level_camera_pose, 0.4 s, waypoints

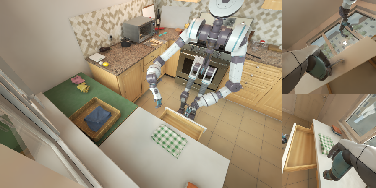R 115 941 796, -5 100 -7, 30 -5 -95, 53, tips 22 21 154, 30 95 154, 6 95 154. L 439 1174 792, -58 34 -74, 21 94 27, 0, tips 21 -50 152, 29 -66 154, 6 -64 154. Base. Camera 1859, -3 71 70, 100 4 0
R529735449495600493530495405053t500500500i500500500m500500500 L610794448442534426521594527000t500500500i500500500m500500500 B500500500

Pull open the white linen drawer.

Ri500501500m500501500 L615793454442534426521594527000t503477491i500518492m500507496
